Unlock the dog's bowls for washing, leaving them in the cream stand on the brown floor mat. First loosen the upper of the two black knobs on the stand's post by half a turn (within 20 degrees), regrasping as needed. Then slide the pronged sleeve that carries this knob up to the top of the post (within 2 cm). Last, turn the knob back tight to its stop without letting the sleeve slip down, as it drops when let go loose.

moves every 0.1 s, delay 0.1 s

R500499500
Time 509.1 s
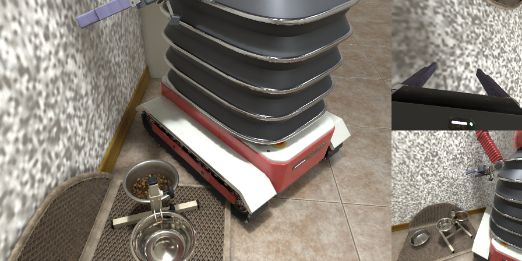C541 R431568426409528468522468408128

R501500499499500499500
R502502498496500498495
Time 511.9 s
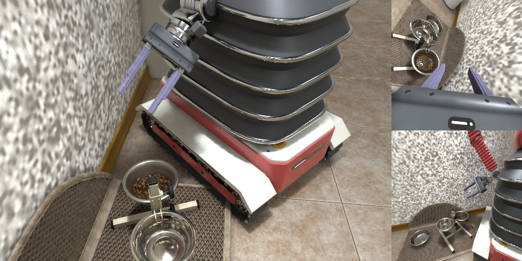C541 R463605393445561442422437507073

R513513487492508485500
R513513487492508485496
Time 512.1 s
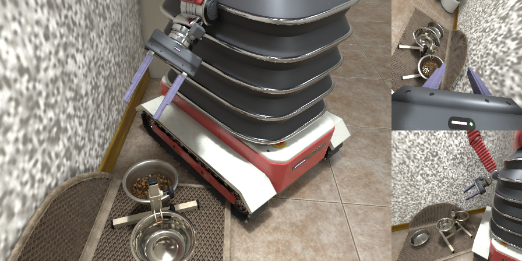C541 R465608390449563441417447516069

R513514487491508484500
R513514488492508484495
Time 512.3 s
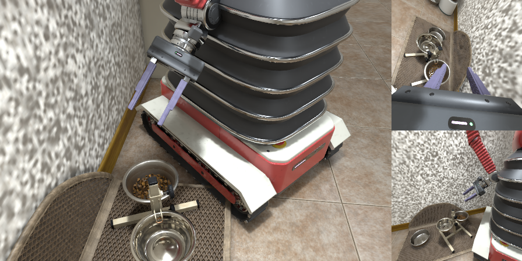C541 R468611387453564440412458524065

R513513488492508485500
R513512488493509485495
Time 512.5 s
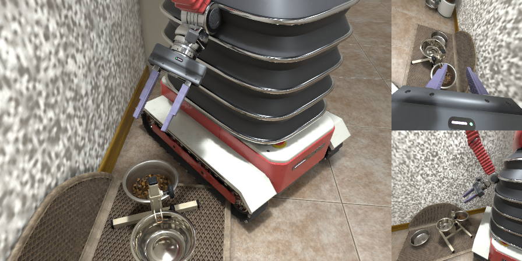C541 R471614384457566439410470532060

R512512488493509484500
R511513488494509484496
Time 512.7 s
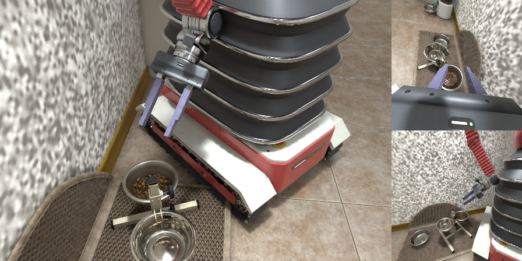C541 R474617382460567438410482539055

R511513488494510484500
R511512488494510484500
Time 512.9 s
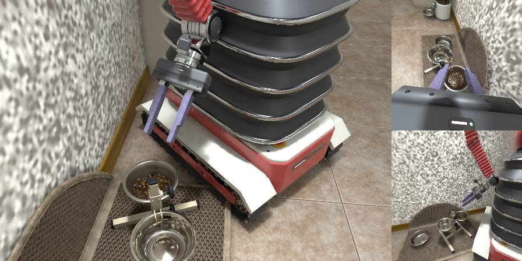C541 R476620379463569437411495546051

R510511489494510485500
R510511490495510485500
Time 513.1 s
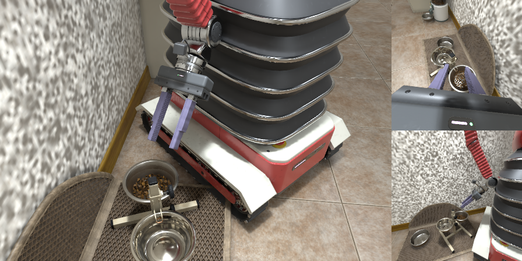C541 R478623376467570436415508553051

R510512490496511485500
R509511490496511484500
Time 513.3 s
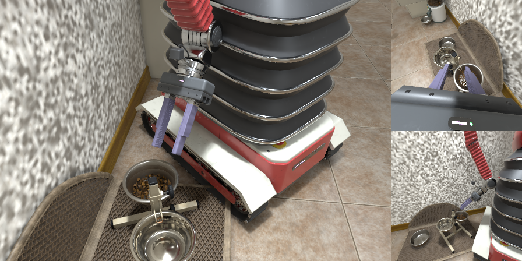C541 R480626374470571436421519559051

R508510490496511485500
R508510491496511485500
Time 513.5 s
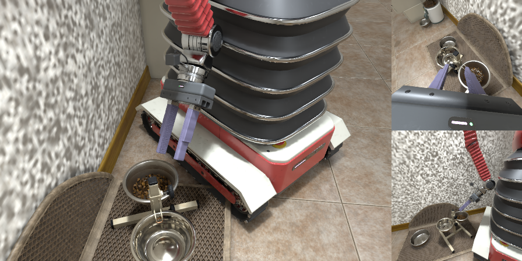C541 R482628372473572436429530564051

R508510490496512485500
R507510491497512485500
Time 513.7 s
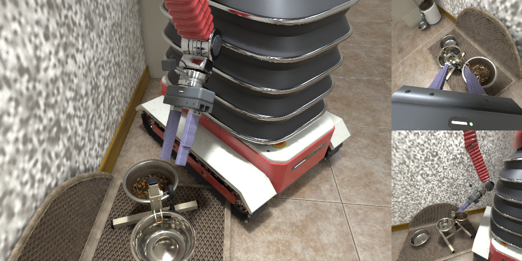C541 R484631370475573436439539569051

R505510492497512485500
R505509493497512486500
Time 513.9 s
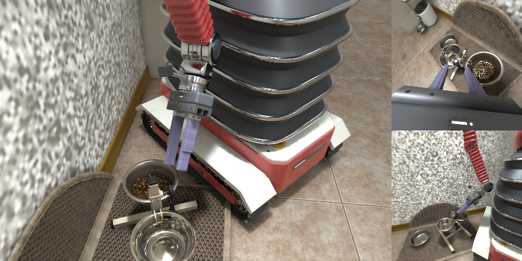C541 R485633368478574437450547573051

R505507493498512487500
R504506494498511488500
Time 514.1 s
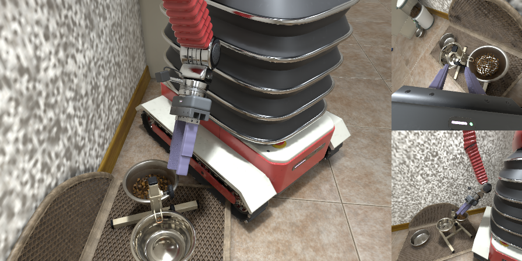C541 R487636366480575437465555576051

R502504495499508491500
R501503497499505494500
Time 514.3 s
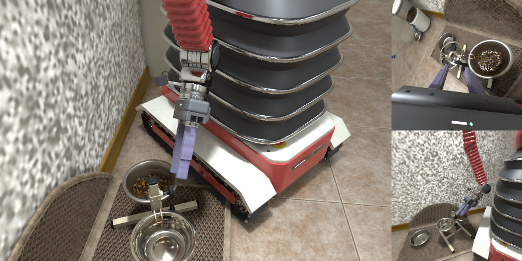C541 R487637365481576437474558578051

hold
R500500500500501499500
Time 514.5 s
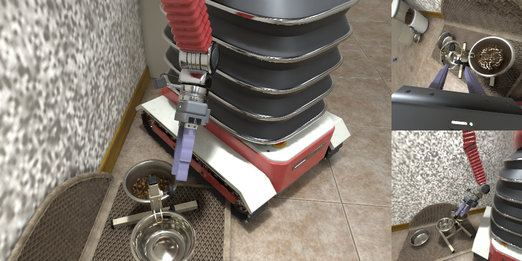C541 R487638365482576437477559578051

hold
hold
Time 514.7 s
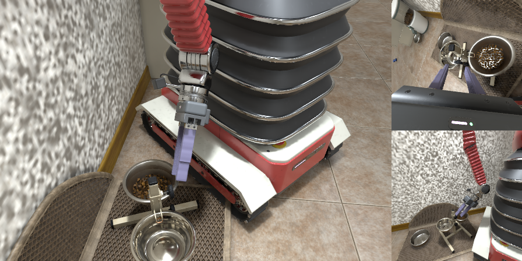C541 R487638365482576438478559578051

hold
hold
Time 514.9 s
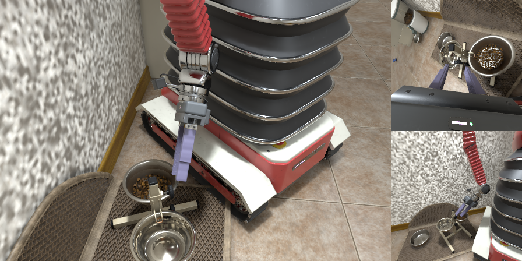C541 R487638365482576438478559578051

R500498500
hold
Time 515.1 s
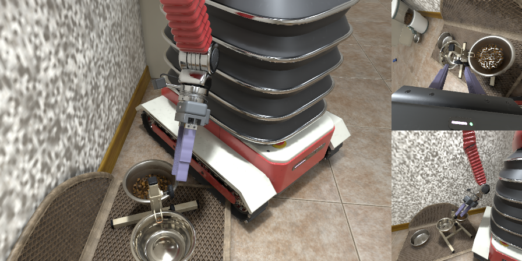C541 R487638365482576438478559578051

hold
hold
